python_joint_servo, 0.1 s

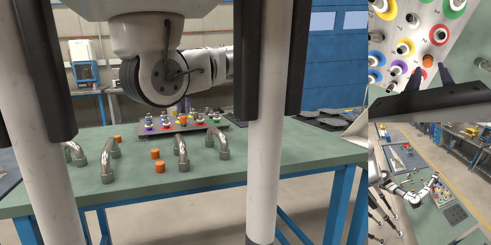R joints 66 94 -87 103 -86 92 -92, 727 -125 110, 0 0 -100, -78 -63 0, 42. Torso joints 672. Base. Camera -145 8 313, 95 -14 -29, -17 -98 -6
arm.servo_j([1.153, 1.638, -1.518, 1.797, -1.497, 1.604, -1.604])
arm.gripper.move(0.042)
torso.move(0.672)
base.move(0.000, 0.000, 0.000)

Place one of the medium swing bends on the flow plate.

arm.servo_j([1.198, 1.657, -1.497, 1.848, -1.472, 1.616, -1.449])
